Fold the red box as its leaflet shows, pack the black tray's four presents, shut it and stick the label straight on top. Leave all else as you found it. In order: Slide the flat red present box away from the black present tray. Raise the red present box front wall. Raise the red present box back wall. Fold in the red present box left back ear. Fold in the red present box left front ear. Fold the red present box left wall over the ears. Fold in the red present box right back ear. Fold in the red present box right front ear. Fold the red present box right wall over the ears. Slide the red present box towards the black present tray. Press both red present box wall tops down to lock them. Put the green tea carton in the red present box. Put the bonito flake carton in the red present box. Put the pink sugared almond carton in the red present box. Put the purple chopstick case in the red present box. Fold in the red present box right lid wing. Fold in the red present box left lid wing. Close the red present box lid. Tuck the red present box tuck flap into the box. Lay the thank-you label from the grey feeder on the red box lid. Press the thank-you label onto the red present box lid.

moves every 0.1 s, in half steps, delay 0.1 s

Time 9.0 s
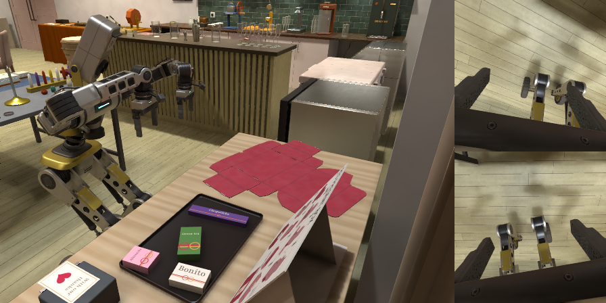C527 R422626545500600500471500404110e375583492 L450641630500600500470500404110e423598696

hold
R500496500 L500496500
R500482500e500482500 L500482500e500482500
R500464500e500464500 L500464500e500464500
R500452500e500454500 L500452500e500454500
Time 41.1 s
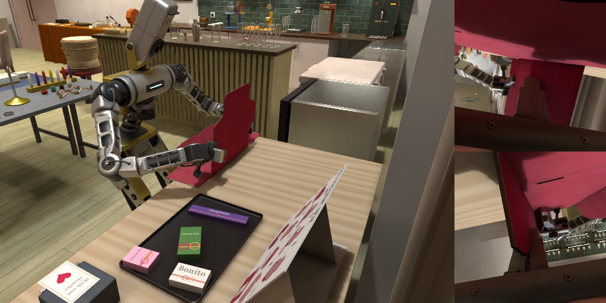C527 R497651546546541579413501549003e401642500 L512658586485531406599500484000e471651689

L501494540502518498500
L495494558504528498500
L494494564504530500500
L502492578502530500500
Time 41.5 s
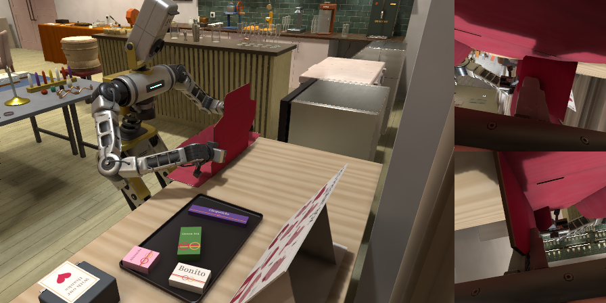C527 R497651546546541579413501550003e401642500 L511656599468534411594500466000e473647693

L508494592502530500500
L509494600500526500500
L503494602500520500500
L495496600500512500500e481474540
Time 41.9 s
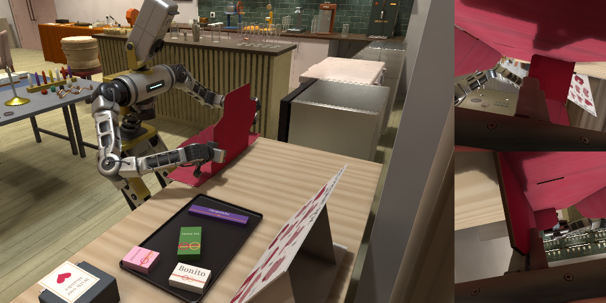C527 R497651546546541579413501550003e401642500 L512654620454534418587500451000e475641699

L486496596e469476545
L484498582
L488498564
L493500534
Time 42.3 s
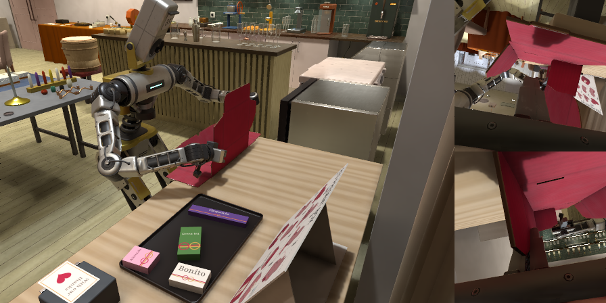C527 R497651546546541579413501550003e401642500 L509654635454534418587499451000e468636707

L498502512
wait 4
L502502498
hold
hold
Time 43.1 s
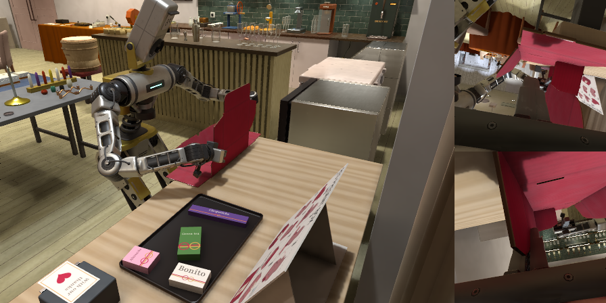C527 R497651546546541579413501550003e401642500 L509654636453534418587500450000e468636708

hold
L468514513
L435526526
L417532524
L420528508500500500510
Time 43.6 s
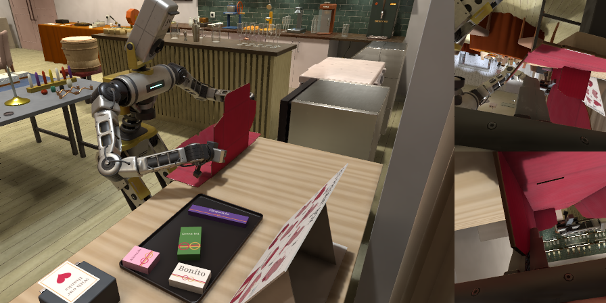C527 R497651546546541579413501550003e401642500 L498658640454534418587500450000e457636712

L435520478500500500508
L455510453500502502532
L485492454
L509478466500500500540
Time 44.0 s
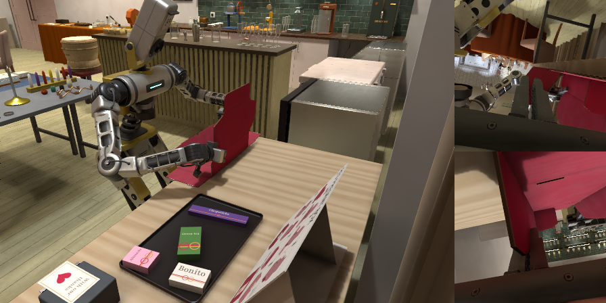C527 R497651546546541579413501550003e401642500 L488661634453534419587500450023e451638713

L513474466500500500518
L505476458500500500515
L495482450
R500514498 L487488448500500500505
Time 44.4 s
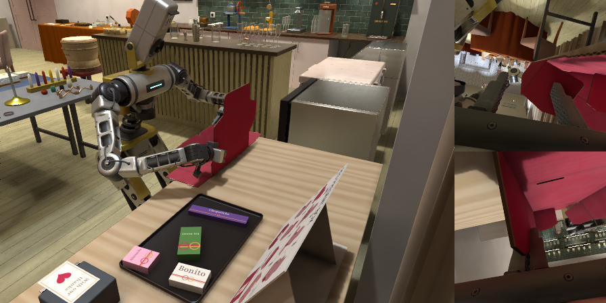C527 R497651546546541579413501550003e401642500 L490656626453534419587500450062e456639711

L481492448
L481496450500500500481
L491502448
L499506446500500500474
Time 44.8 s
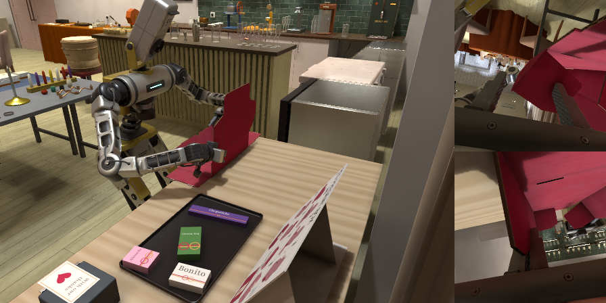C527 R497651546546541579413502549003e401642500 L486654614453534419587500450048e459641708

L501512452
L497514464500500500490
L495512476500498500490
L496510484500500500490
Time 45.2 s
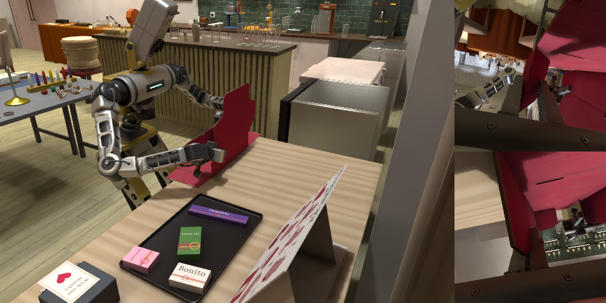C527 R497651546546541579413502549003e401642500 L485656606453534419587500450021e462644703

L498506490500500500490
L504502500500500500540
L515496522500500500540
L527492547
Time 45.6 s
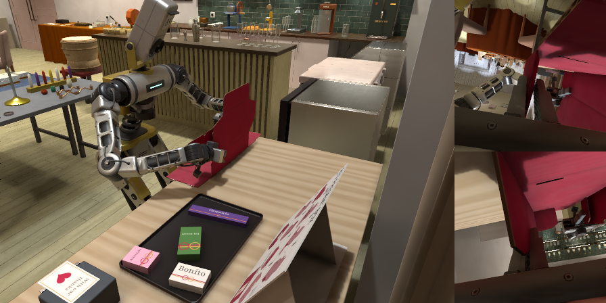C527 R497651545546541579413502550003e400642500 L486657607453534419587500450041e462644704

L540492569
L548492581500500500489
L554494585502500500500
L556498587506500498488e506476516
